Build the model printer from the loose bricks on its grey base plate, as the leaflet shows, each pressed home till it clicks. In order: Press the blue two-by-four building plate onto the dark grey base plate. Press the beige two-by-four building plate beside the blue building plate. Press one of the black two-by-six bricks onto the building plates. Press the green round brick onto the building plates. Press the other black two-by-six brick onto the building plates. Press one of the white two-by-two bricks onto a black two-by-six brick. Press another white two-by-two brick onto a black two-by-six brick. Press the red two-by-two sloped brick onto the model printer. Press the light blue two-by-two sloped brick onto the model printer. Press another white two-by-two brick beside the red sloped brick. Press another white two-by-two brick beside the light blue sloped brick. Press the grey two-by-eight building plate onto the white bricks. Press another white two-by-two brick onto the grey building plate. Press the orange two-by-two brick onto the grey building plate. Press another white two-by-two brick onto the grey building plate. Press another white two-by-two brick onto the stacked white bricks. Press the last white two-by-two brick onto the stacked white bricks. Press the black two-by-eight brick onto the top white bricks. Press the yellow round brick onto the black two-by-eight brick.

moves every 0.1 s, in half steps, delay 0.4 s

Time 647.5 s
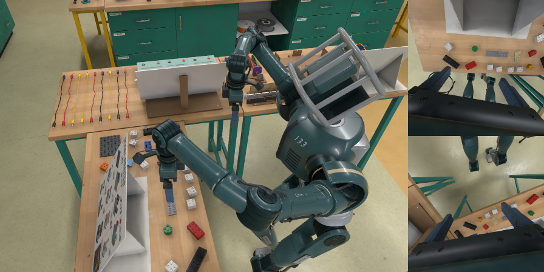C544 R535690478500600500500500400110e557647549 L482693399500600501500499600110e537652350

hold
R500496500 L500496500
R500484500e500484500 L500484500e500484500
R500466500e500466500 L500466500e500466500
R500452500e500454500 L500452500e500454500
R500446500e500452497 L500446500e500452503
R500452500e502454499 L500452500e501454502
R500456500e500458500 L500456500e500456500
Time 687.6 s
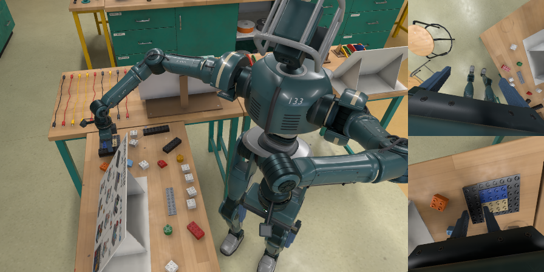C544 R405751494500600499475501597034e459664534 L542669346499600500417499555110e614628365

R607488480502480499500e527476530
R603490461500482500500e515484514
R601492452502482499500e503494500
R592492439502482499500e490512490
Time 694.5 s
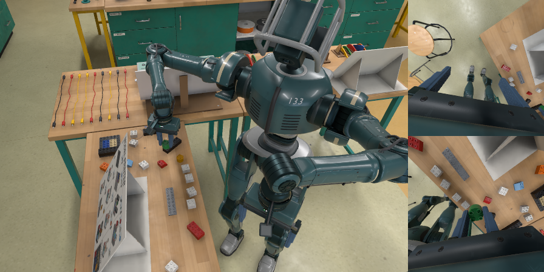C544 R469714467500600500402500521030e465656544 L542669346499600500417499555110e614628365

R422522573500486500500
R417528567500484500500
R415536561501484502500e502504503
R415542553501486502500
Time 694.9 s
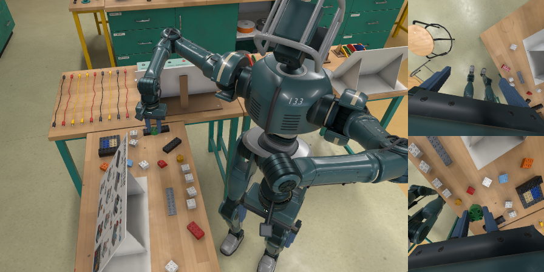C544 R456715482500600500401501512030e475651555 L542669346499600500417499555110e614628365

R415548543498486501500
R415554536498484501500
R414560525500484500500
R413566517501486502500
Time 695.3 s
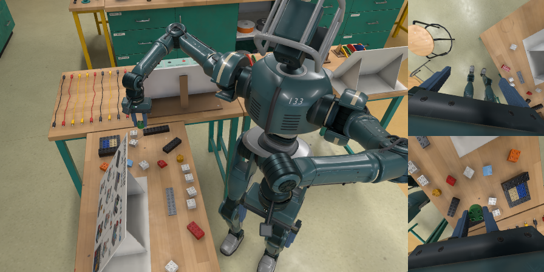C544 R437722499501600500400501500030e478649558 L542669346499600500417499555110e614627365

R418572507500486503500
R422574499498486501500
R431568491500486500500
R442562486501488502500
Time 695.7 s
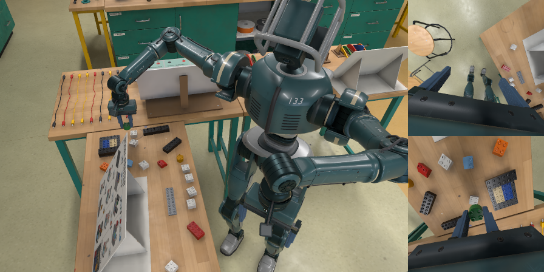C544 R421732505501600500400501490030e473652553 L543669346499600500417499555110e614628365

R462546486500492503500
R477530490498496501500
R491514494
R499506496500498500500
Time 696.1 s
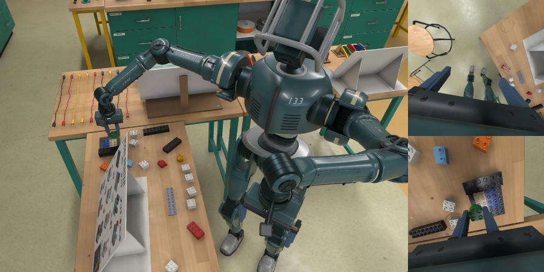C544 R405747507501600500402501481030e463659541 L542669346499600500417499555110e614628365

hold
hold
hold
hold
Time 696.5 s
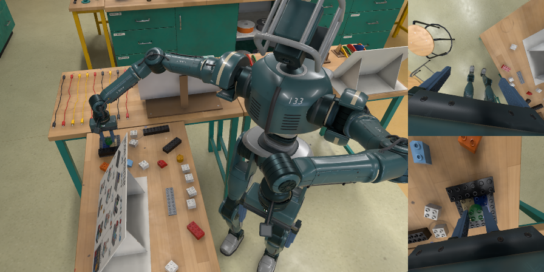C544 R399754505500600500403500477030e459664534 L542669346499600500417499555110e614628365

R500502500
R500504503501500502500
R500506503
R500506500
R498504501
R496502501
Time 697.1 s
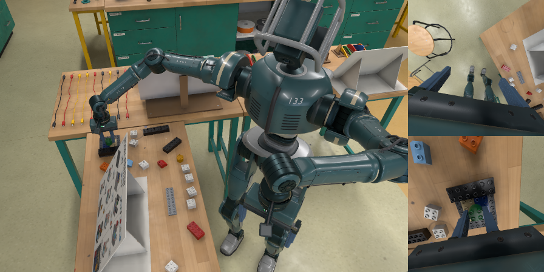C544 R399754505500600500403500476030e459664534 L542669346499600500417499555110e614628365

R499500498
R501502494
R502508496
R502516499
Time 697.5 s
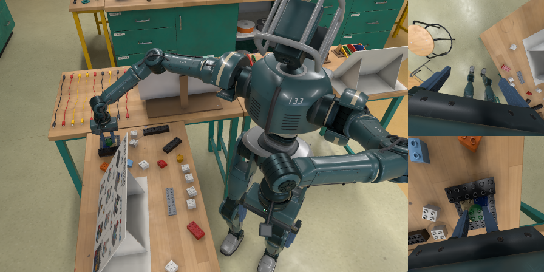C544 R399755505499600501403499476030e459664533 L542669346499600500417499555110e614628365

R501522502
R501526502
hold
R501520502
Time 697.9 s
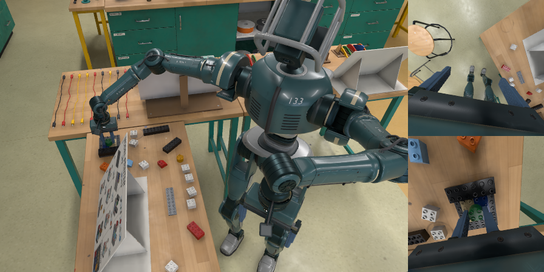C544 R399755505499600501403499476030e459664533 L543669346499600500417499555110e614628365

R501512502
R501502502
R501500502
hold
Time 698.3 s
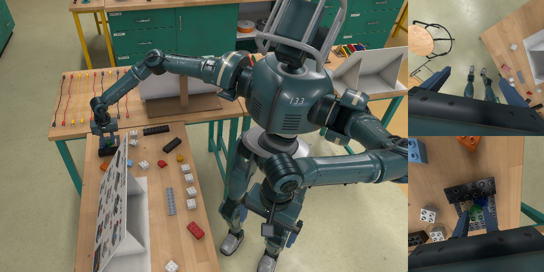C544 R399756505499600500403499476030e459665533 L543669346499600500417499555110e614628365

hold
hold
R500500500500502500510
hold
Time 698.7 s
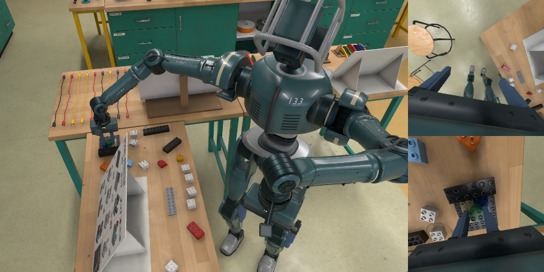C544 R398756505499600500403499476030e459665533 L542669346499600500417499555110e614628365

hold
hold
R500498500
R500484500
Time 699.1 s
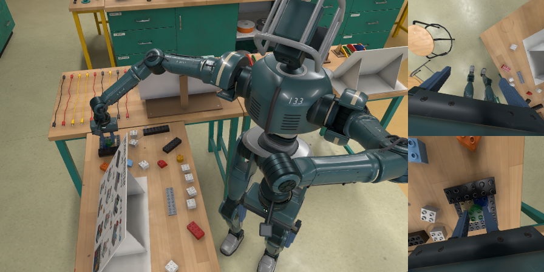C544 R399756505499600500403499477034e459665533 L542669346499600500417499555110e614628365

R506468501
R533458500500512500500
R566456501502526499500
R588466501502534499500
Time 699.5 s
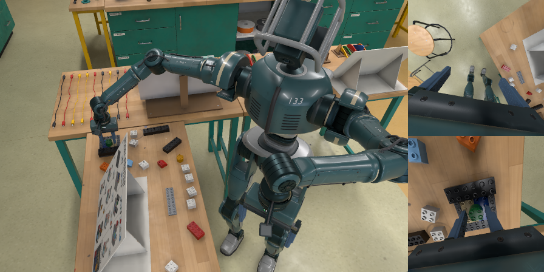C544 R399755505499600500403499477040e459664533 L542669346499600500417499555110e614628365

R599478499500536500500e544468562
R604490499500536500500
R606496498500538500500
R606500501502538499500
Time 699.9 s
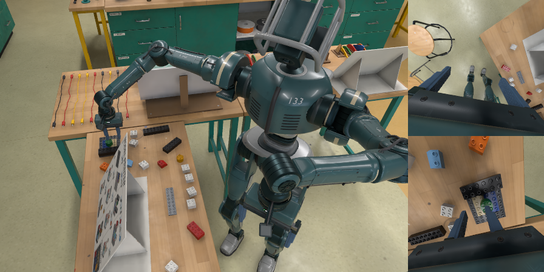C544 R408747505499600501401499489040e463659541 L542669346499600500417499555110e614628365

R606504501499538498500
R604508499499536498500
R604510499500536500500e531484524
R604514499500538500500
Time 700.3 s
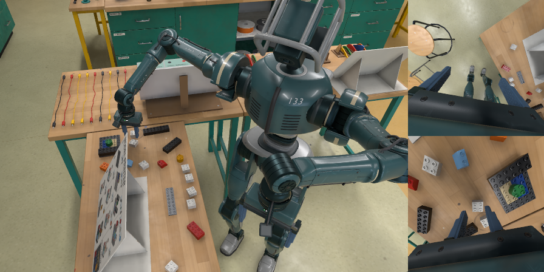C544 R430745505499600501401499516040e472652552 L542669346499600500417499555110e614628365

R599518499500538500500
R590522500500534500500
R577524500500528500500
R553522501499520498500
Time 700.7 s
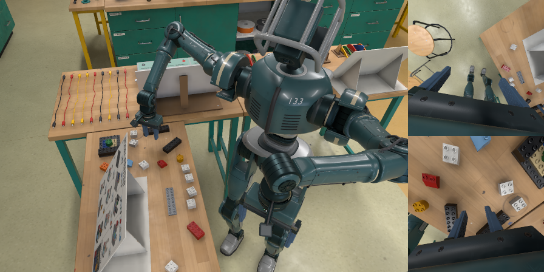C544 R452746504499600500409499541040e479647558 L542669346499600500417499555110e614628365

R530518500499514498500
R512510499
hold
R500500500
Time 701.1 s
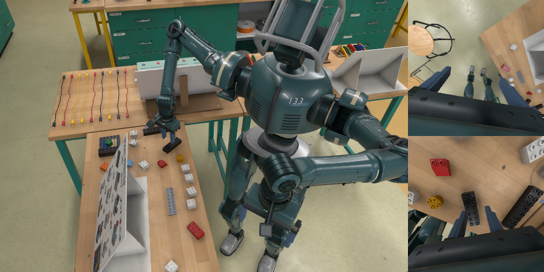C544 R470750504499600500420499560040e482645560 L542669346499600500417499555110e614628365

hold
R500502500
R499508498
R498516497500498500500
R498516497
R499510498
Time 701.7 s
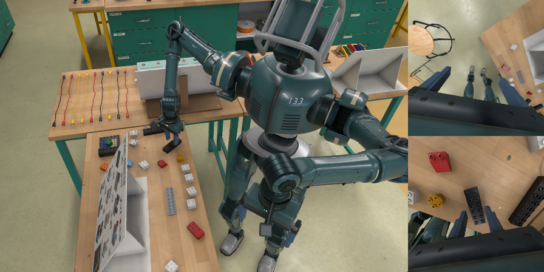C544 R473752504500600500423500564040e481646559 L542669346499600500417499555110e614628365

R500504500
hold
hold
R500500500500500500460
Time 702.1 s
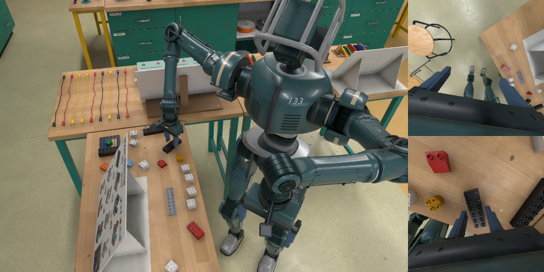C544 R472755504500600500422500563040e479647558 L542669346499600500417499555110e614628365

hold
hold
hold
hold
hold
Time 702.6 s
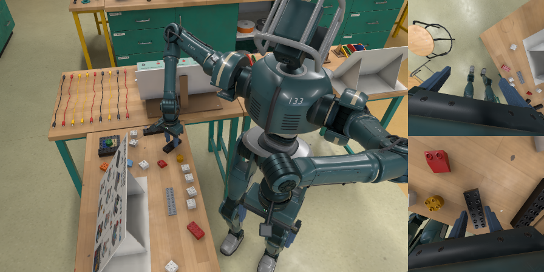C544 R473755504500600500423500563030e479648558 L542669346499600500417499555110e614628365

R498498501
R491484502500502500500
R481468504500506500500
R453456507500514500500e528488521
R424450512500520500500e526494518
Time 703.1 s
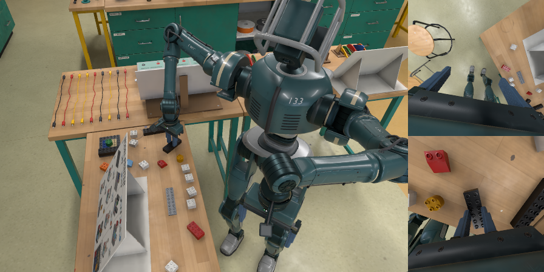C544 R473755504500600500422500563025e479648558 L542669346499600500417499555110e614628365

R405454516500524500500e514502509
R399462518500524500500
R393470517500524500500
R393478517500524500500
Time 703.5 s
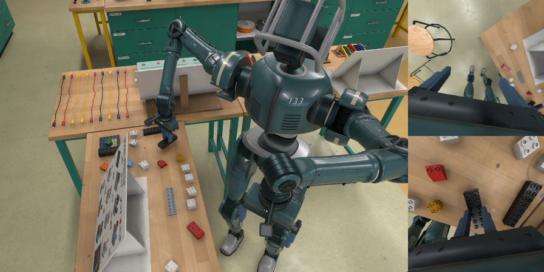C544 R463747505500600500429500570025e484645561 L543669346499600500417499555110e614628365

R392486519500526500500
R390492517500526500500
R390498517500524500500
R390504517498524501500
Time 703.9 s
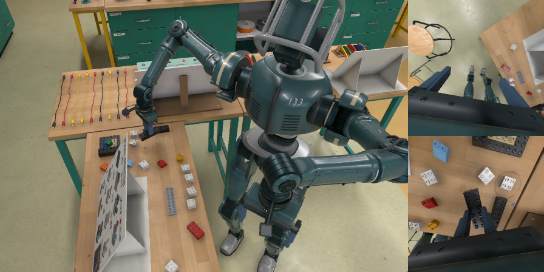C544 R443741509500600500440500580025e483646561 L542669346499600500417499555110e614628365

R392516519500524503500
R396528518501524502500
R412542516501522502500
R431550511501520502500
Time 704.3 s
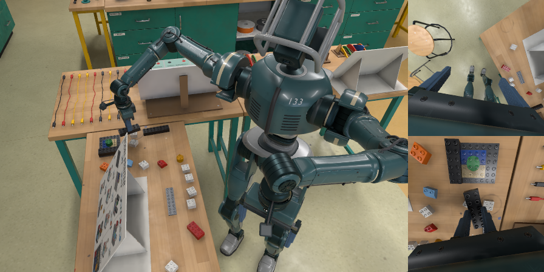C544 R420739513501600500456500590025e475651555 L542669346499600500417499555110e614628365

R459546508501514502500
R481534504
R494518505501502502500
hold
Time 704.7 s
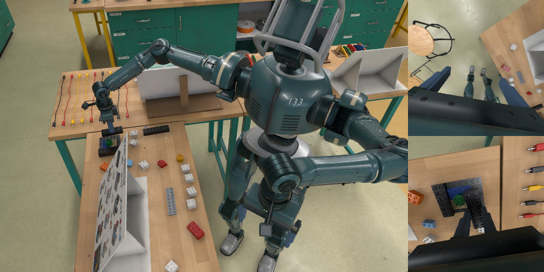C544 R400746516501600500472500596025e464658543 L542669346499600500417499555110e614628365

hold
hold
hold
R502504499
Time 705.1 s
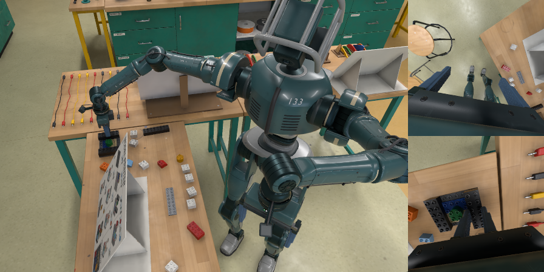C544 R396752517500600500476500597025e460663536 L542669346499600500417499555110e614628365

R502508499503502500500
R500508497
R499506498
hold
R499502498
R502502499
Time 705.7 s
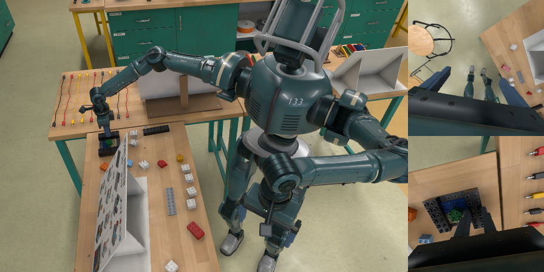C544 R396753517500600501477499597025e460664536 L542669346499600500417499555110e614628365

R504504499
R503512500
R501522502
R500530500
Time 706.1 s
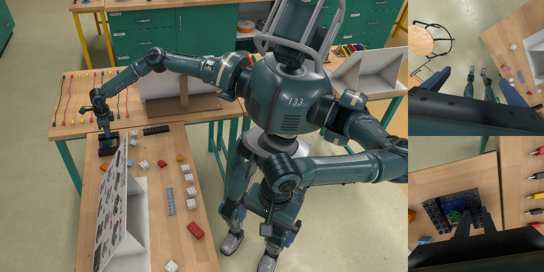C544 R396753517500600501477498597025e460664535 L543669346499600500417499555110e614628365

R500536500
R500538500
R500534500
R500516500
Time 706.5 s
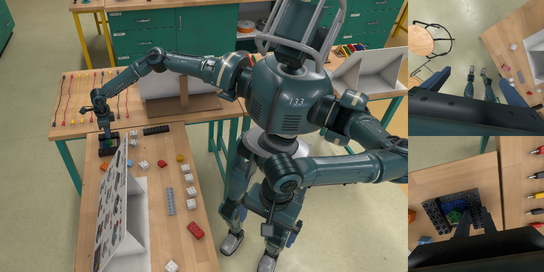C544 R396754517499600501478499597025e460664535 L543669346499600500417499555110e614628365

R500504500
R500502500
R500500500
hold
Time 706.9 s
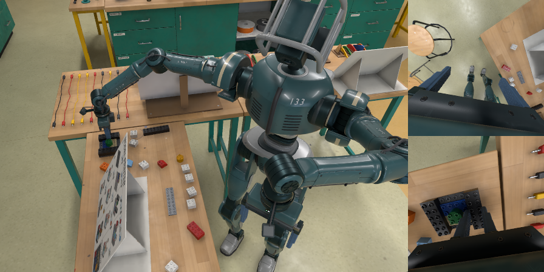C544 R396754517499600501478499597025e460665535 L543669346499600500417499555110e614628365

hold
R500502500500500500510
R500500500500500500509
hold
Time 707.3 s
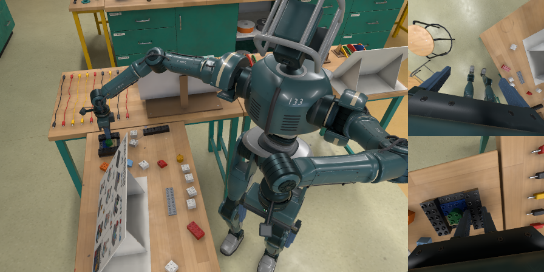C544 R396754517500600501477499597025e460664535 L542669346499600500417499555110e614628365

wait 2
R500502500
R500500500500498500500
R501488502500496500500
R504476502500490500500
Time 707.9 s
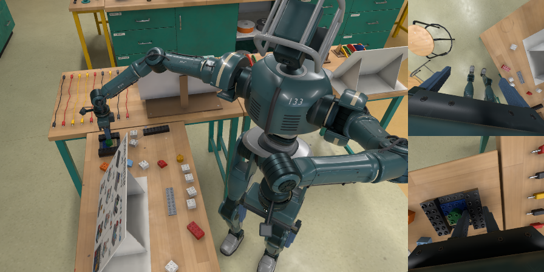C544 R396754517500600501477499597034e460664535 L542669346499600500417499555110e614628365

R510474503500478500500
R518478504500468500512
R524482505500462500500
R526486505500460500500
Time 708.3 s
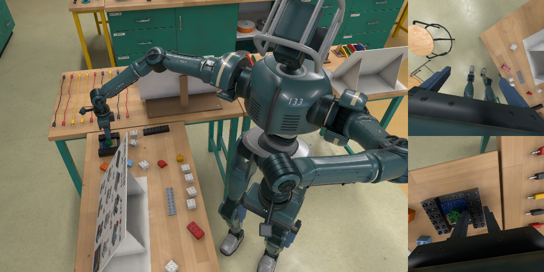C544 R396752517500600501474499597034e461663537 L542669346499600500417499555110e614628365

R528490507500460500500
R529494508500460500500
R530496507499460498500
R530498507499460498500e518492524 Le502500499
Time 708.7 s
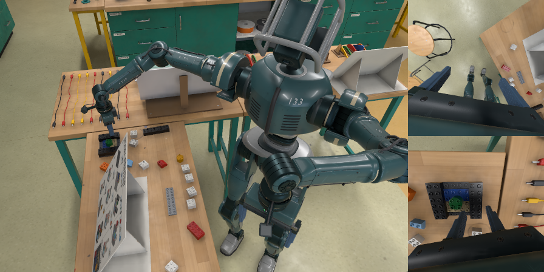C544 R400748517499600501453499588046e463660541 L542669346499600500417499555110e614628365

R530500507500462500500
R529502506500462500500
R530504507500460500500
R530504507499460498500
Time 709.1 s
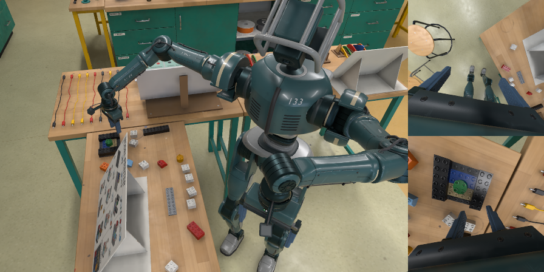C544 R406747519499600501429499571046e466656546 L542669346499600500417499555110e614628365

R530506507499460498500
R530506507500460500500
R529508506500460500500
R529508506500460500500
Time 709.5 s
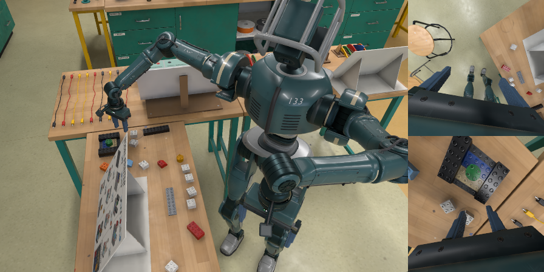C544 R413747520499600500412499547046e470655550 L542669346499600500417499555110e614628365

R528510507500462500500
R526512508502462499500
R524514505502464499500
R518514504499470498500e509502508
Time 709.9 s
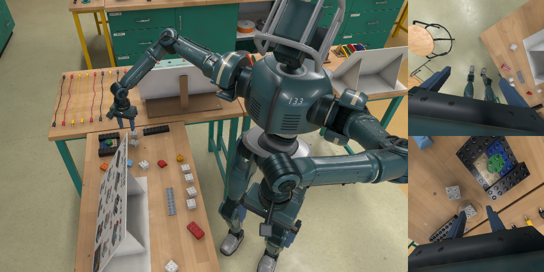C544 R419749522500600500402500520046e473652553 L542669346499600500417499555110e614628365

R510510503499484498500
R503504500500494500500
hold
hold
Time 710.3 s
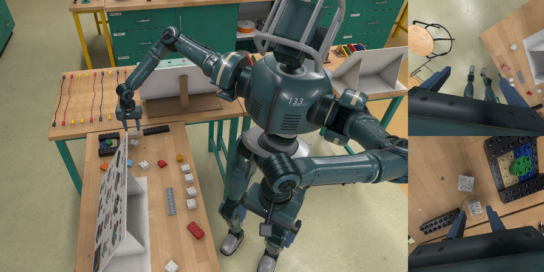C544 R425752523500600500400500491046e475651555 L542669346499600500417499555110e614628365

R497514500
R496528501
R496530501
R497524500
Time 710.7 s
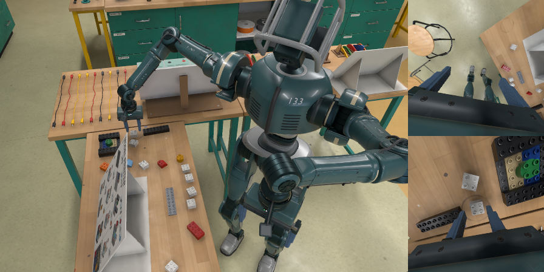C544 R425752523500600500401500488046e476651556 L542669346499600500417499555110e614628365

R500514500
R500508500
R500504500500498500500
hold
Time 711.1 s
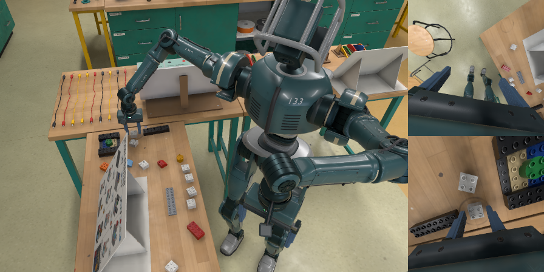C544 R424758523500600500401500488046e473653553 L542669346499600500417499555110e614628365

hold
R500500500500500500460
R500500500500500500460
R500500500500500500460
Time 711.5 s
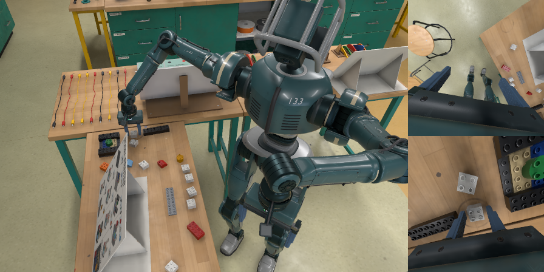C544 R424759523500600500401500487046e472653553 L542669346499600500417499555110e614628365

hold
hold
hold
R500496500
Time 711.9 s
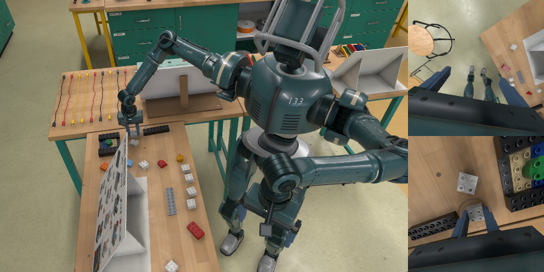C544 R424759523500600500401500487031e472653553 L542669346499600500417499555110e614628365

R497482500
R490466497500498500500
R466448491500496500500
R439438485500494500500
R417450479499492498500
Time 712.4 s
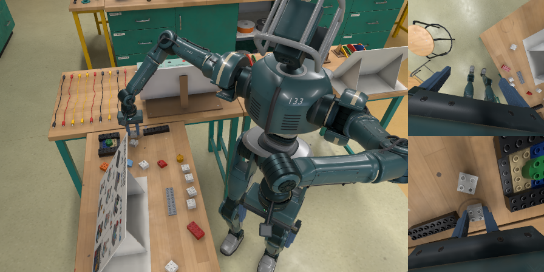C544 R424758523500600500401500487031e472653553 L542669346499600500417499555110e614628365

R406472478499490498500
R410500477500492500500
R424520479500494503500
R452528489500496503500
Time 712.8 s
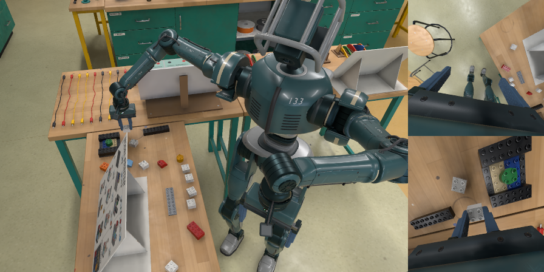C544 R415747521500600500401500484031e473653553 L543669346499600500417499555110e614628365

R475524496
R491514502501498502500
R498506501
hold
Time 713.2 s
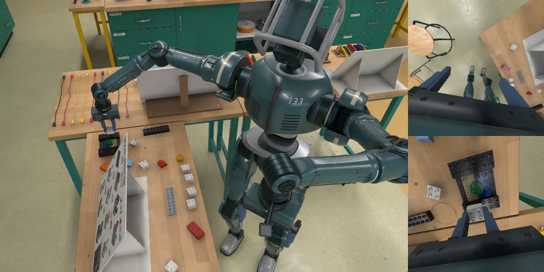C544 R398748517500600500402500478031e463660541 L542669346499600500417499555110e614628365

hold
R500502497
R500506497
R500508497
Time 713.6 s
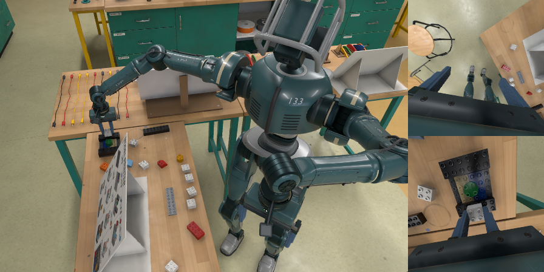C544 R396750517500600500403500477031e461662537 L542669346499600500417499555110e614628365

R500506500
R500502503
R501502504
R498502504
R497504500
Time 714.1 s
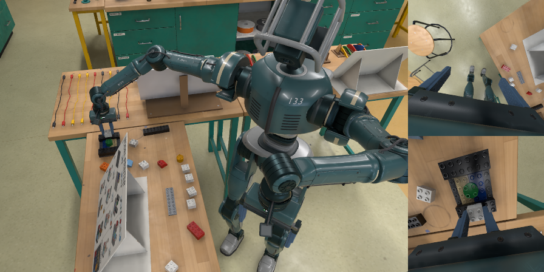C544 R396751516500600500403500477031e460662536 L542669346499600500417499555110e614628365

R498510497
R500516497
R502522499
R502524499
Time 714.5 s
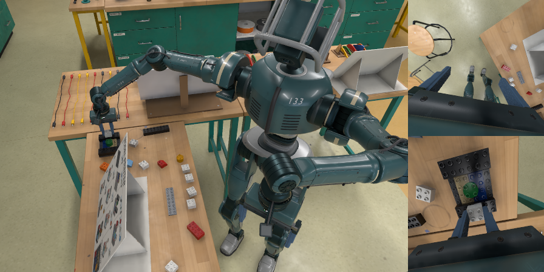C544 R396752517500600500403500477031e460662536 L542669346499600500417499555110e614628365

R502524499
R502522499
R502512499
R502502499
